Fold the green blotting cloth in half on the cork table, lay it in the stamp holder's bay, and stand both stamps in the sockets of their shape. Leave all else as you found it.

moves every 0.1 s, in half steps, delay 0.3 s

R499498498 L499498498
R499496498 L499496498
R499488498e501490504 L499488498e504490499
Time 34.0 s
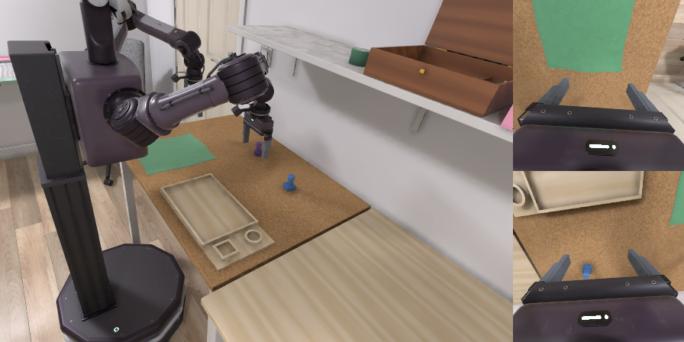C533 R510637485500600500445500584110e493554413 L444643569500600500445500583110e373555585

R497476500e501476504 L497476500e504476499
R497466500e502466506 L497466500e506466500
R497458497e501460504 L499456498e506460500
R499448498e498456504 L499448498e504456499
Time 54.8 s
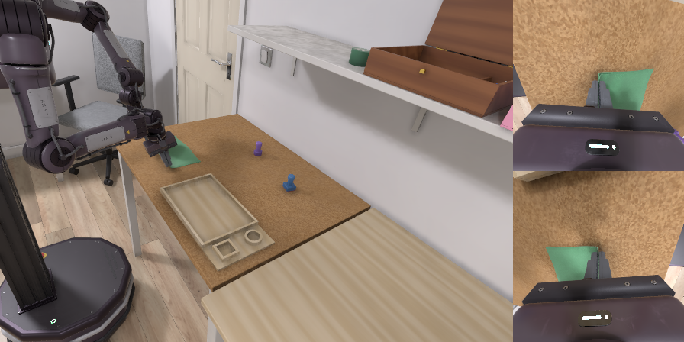C533 R427678508521597515420526445002e374618420 L396679554522597514580474555002e342562586

R500496500
hold
hold
hold
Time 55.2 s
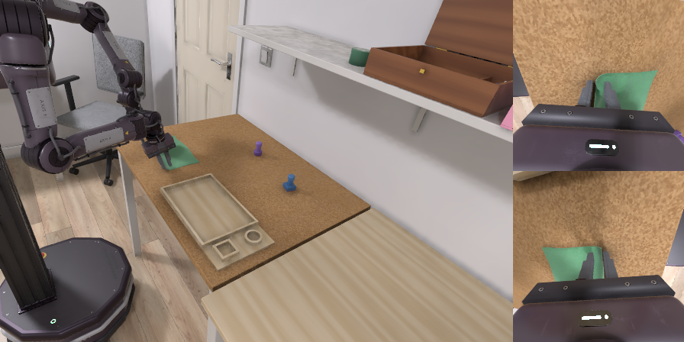C533 R427679508520597515420525445020e373618420 L395679554521597514580474555021e342562586

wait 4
R497500500 L497496497
hold
L497498500
R499498498 Le507496496
hold
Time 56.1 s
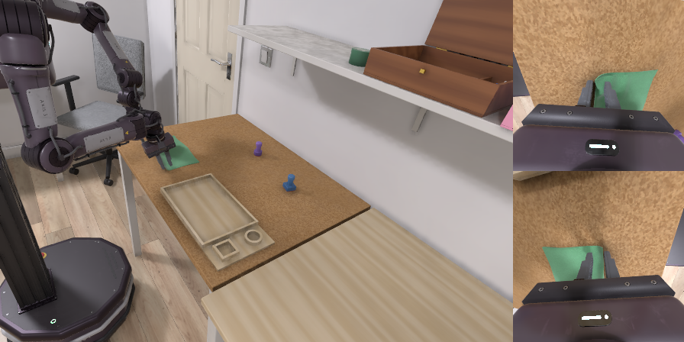C533 R427679508520597515420525445020e373618420 L395678553522597514580474555021e342562586

hold
R496490498498500501503 L496490495500500503503
R493478495497500503505 L493478495497500505505
R493462495494500508500 L493462495495500509500
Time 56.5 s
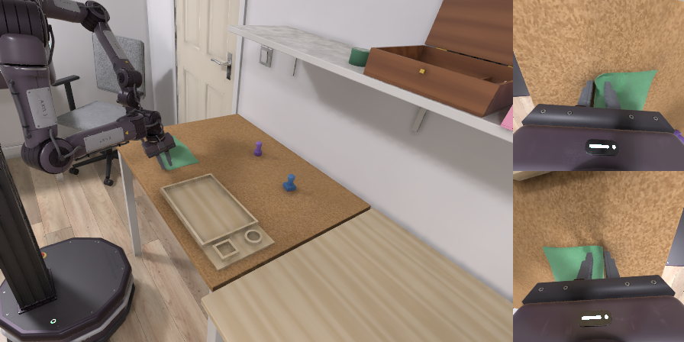C533 R427679508520597515420525445020e373618420 L395679554521597514580474555021e342561586

R495454497490500513500 L495454497490500513500
R496460498490500513500 L496460498490500513500
R497474497493500511500 L497472500493500511500
R499486498 L499486498
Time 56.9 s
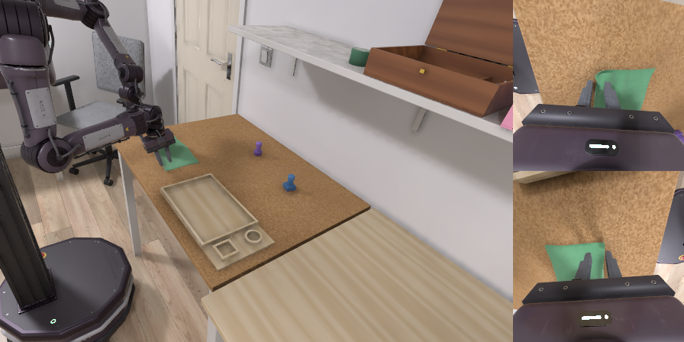C533 R426671507514598510419518444025e371619424 L394671553515598510581482556026e342557587

R499494498498500501500
L497498497
hold
R499500498 L499500498
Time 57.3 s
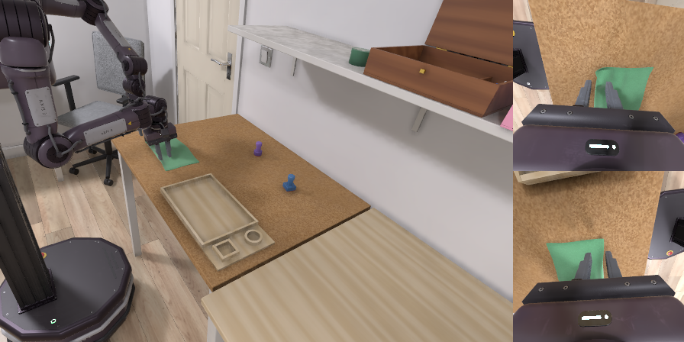C533 R425668507510599507418512444025e369619429 L394668553510599507582488556026e342555588

R499508498498502504500 L501510502497500503500
R500520500495502507500 L504520502495502507500
R500532503494502508500 L508532504495504509500
R500542500493504511500 L508540504493504511500
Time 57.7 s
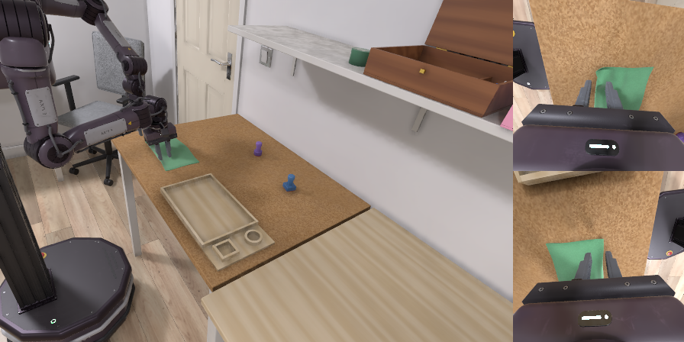C533 R425669507508599506418511444025e369619430 L394669553509599506582489556026e342556588

R500538500 L504538502495502507500
R499530498 L503530500e514516486
R497524497498500501500 L499524498500500500500e509512489
R497518497498500501493 L499516498500500500493e506510492
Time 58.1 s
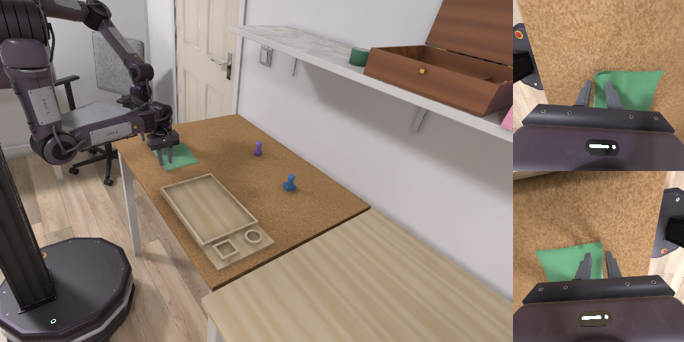C533 R426677508502600502416503445025e370619434 L396677554502600502584497554026e345560584

R500508500 L497510500
R500502500500500500490 L498502501500500500489
R500502500500500500500
R500502500500500500494 L497502500498500501495
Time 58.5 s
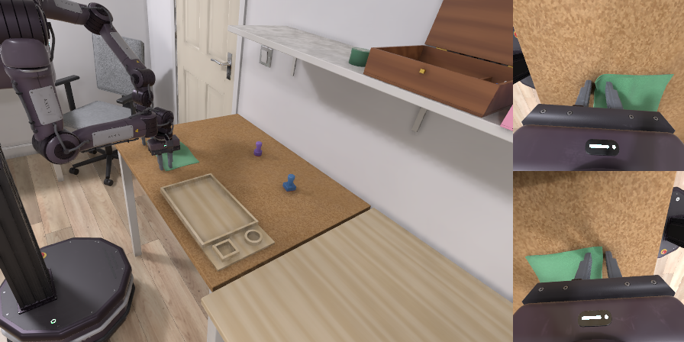C533 R426681508502600502416502445016e371619434 L396680554503600502584497554017e347562583

R502502499 L500502500
R503502500500500500495 L500502500500500500495
R504502502 L501502502
R507504502 L501504504
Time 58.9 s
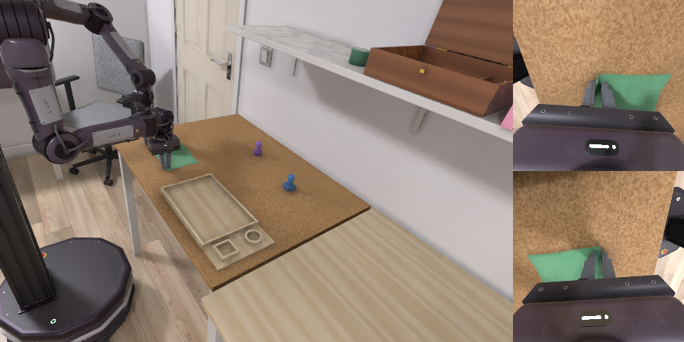C533 R426681508501600501416502445008e371619435 L397680554502600501584497554007e347562582

R507504502 L501502504
R507504502 L502502506
R506502500 L505500506
R506500500 L505498506
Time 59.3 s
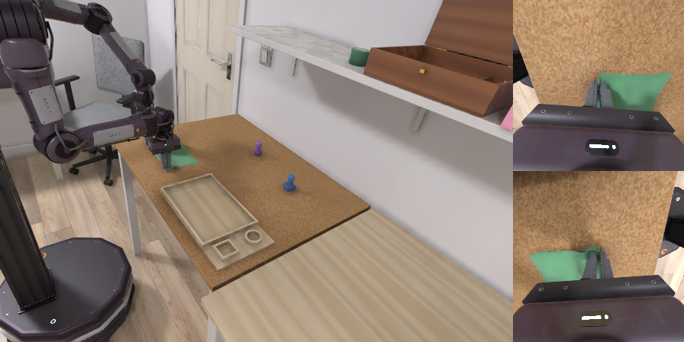C533 R426680508501600501416502445006e372619436 L397680554502600501584497554005e347562582

R503498500500500500495 L504496505
R501494502 L501496504
L500496503500500500495
hold
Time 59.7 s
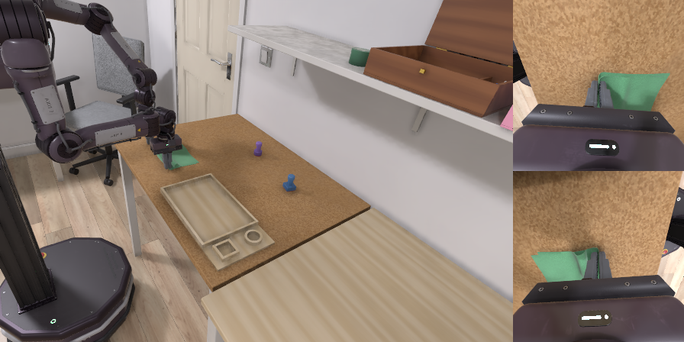C533 R428680509501600501416501445003e372619436 L398680555502600501584498554004e347562582

hold
hold
hold
hold
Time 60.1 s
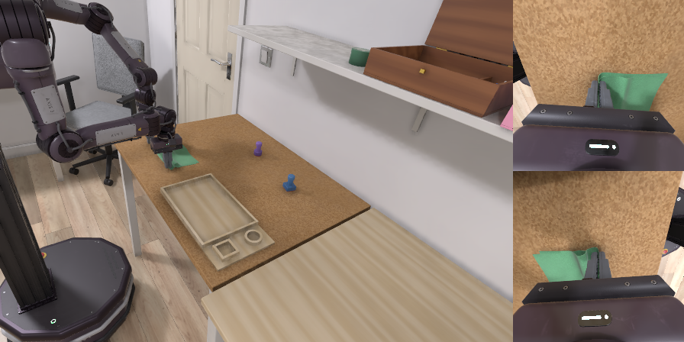C533 R428680509501600501416502445002e372619436 L398680555502600501584498554002e347562582

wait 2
R499486496503498497500 L496486495503498497500
R498470491505498493500 L492470491506496495500
R497450487507496489500 L487448482508494491500
R496432485510494487500 L484430474510494487500
R495420481511492485500 L481422471513492484500e489460515
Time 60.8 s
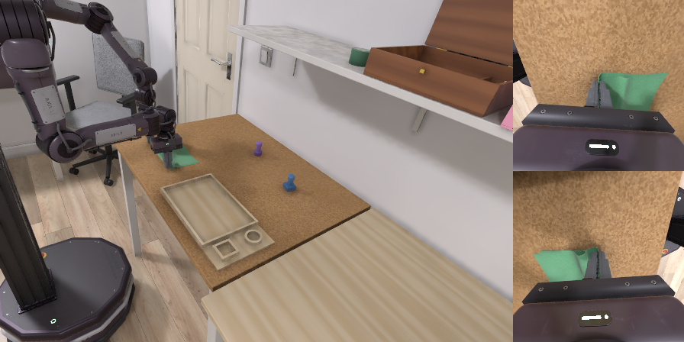C533 R428678509503600503417504445002e371619434 L398678555503600502583496555002e346560584

R496418480513490484500 L481420471513492484500
R496418480514490483500 L483416470514492483500
R496416480516492482500 L481414469514490483500
R493416480515490480500 L480416467514490483500e519464489
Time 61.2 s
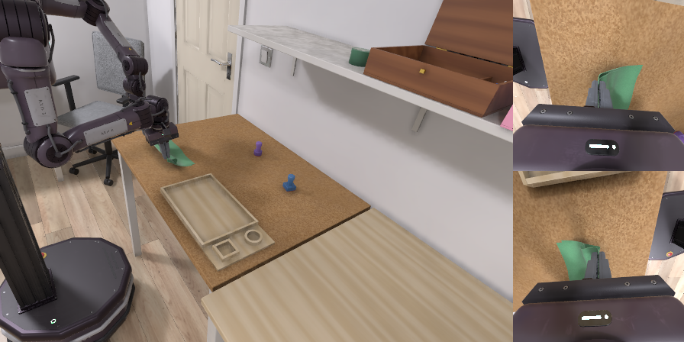C533 R427660505514598512422519441002e366619426 L394660549515598512579481559002e342552588

R493422480513490481500 L481422469514490483500e536454478
R496442485510494487500 L485440476513492487500e542448470
R498462491506496492500 L490462485508494491500e534450472
R499482496e497500497 L495484494e517472483
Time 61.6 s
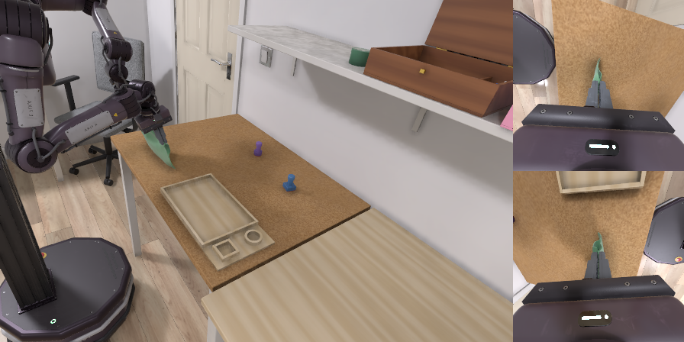C533 R426644501525594523429534439002e362617417 L390644543526594522572466561002e346543586

Re502500499 L497496500
hold
hold
hold
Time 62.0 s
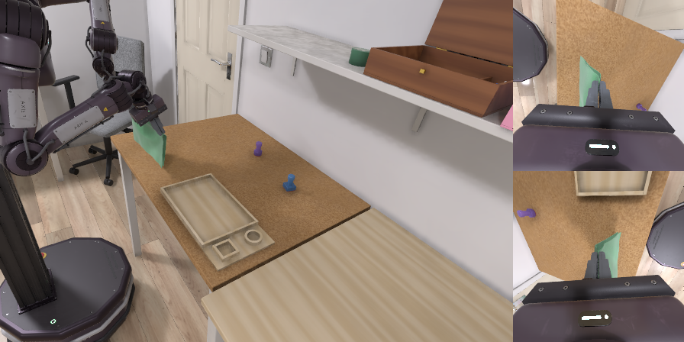C533 R426637500529592527432540438002e360617415 L389637540530591527567459562002e350536582

hold
B503495499
B508486497
R503500497 B513477495
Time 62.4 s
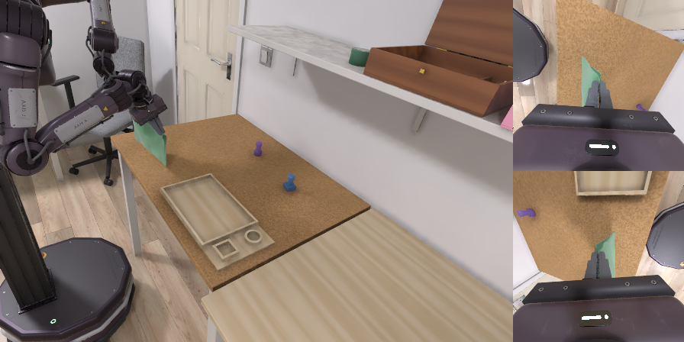C533 R426637500529592527432540438002e360617415 L389637540530591527567460562002e350536582

B518468493
B523460491
B526454490
B529450489
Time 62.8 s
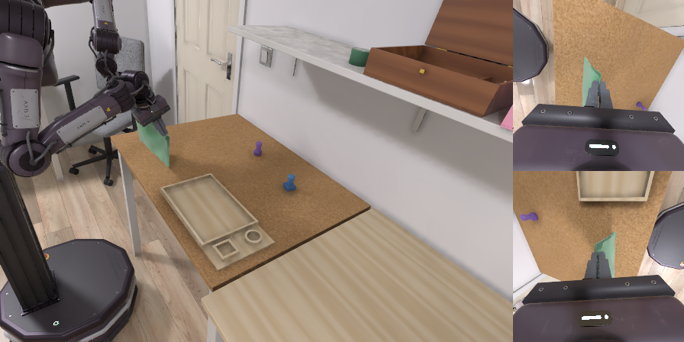C533 R433637496530592527432540439002e369617411 L396637537531591526568459561002e362537577

B531446488
B532443487
B532442487
B532443487
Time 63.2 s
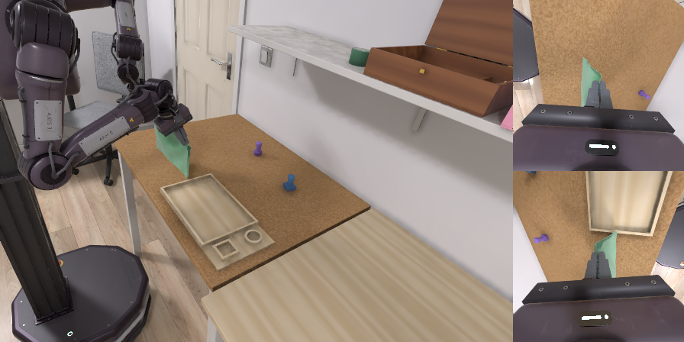C533 R456637481530592526430540441002e390617398 L421637524531591526570460559002e388537565

B531445488
B529448489
B527453490
B523460491
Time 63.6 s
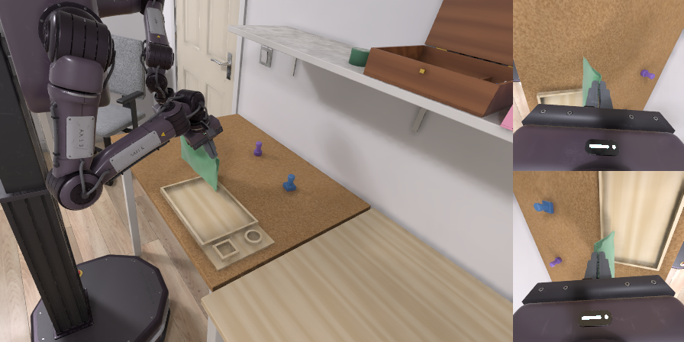C533 R483637463531592525427540444002e413617383 L449637507532591525572460556002e417537550

B519467492
B514474494
B509483496
B504493498
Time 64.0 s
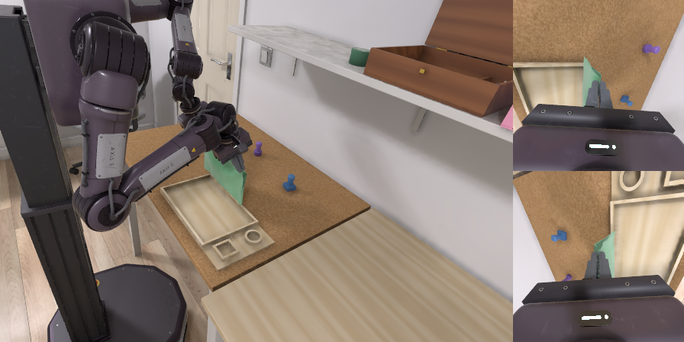C533 R503638448532592524426540446002e430617371 L471637493533592524574460554002e439537538

hold
hold
hold
hold
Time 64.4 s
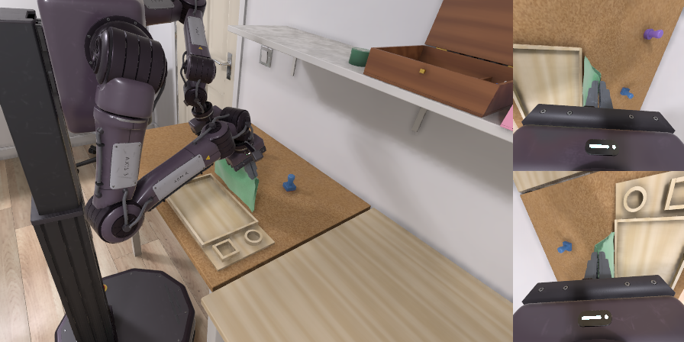C533 R509637444532592524425540447002e434617368 L477637488533591523574460553002e444536535

hold
hold
hold
hold
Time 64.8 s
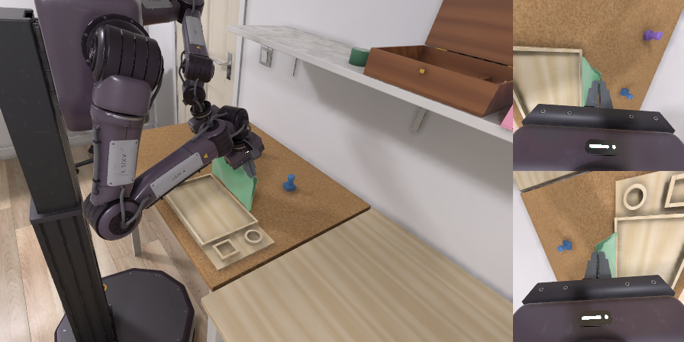C533 R509637444532592523425540447002e433617368 L477637489533591523574460553002e444537535

hold
hold
hold
hold
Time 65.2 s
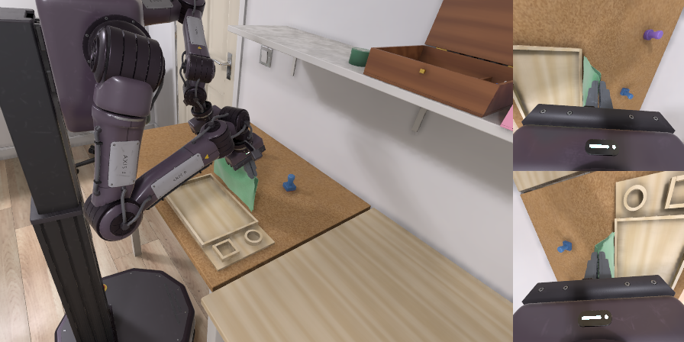C533 R509637444532592523425540447002e433617368 L477637489533591523574460553002e444537535

hold
hold
hold
hold
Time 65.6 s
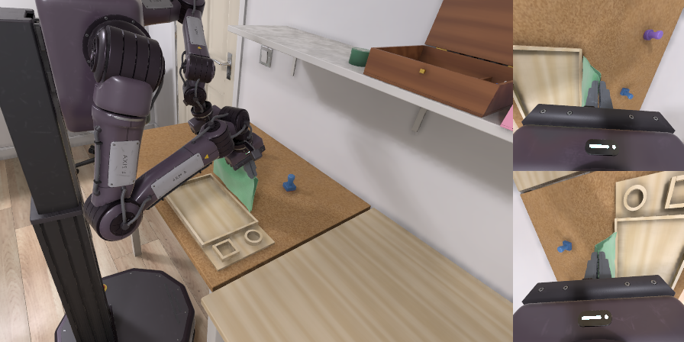C533 R509637444532592523425540447002e433617368 L477637489533591523574460553002e444537535

R492510494 L491510492
R481522487 L483522486
R469540476 L469540476
R460554468 L459554467
